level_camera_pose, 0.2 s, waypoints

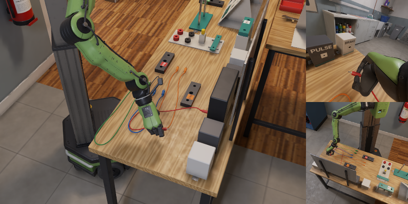R 35 997 834, 35 93 7, 13 3 -99, 1, tips 18 34 106, 18 57 108, 7 44 64, -10 43 57. Base. Camera 1042, 0 71 71, 100 0 0
R509749458535593507513503401001t500500500i500500500m500500500r500500500 B500500500

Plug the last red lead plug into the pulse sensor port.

R513744457538592501505499400001t500502499i500497498
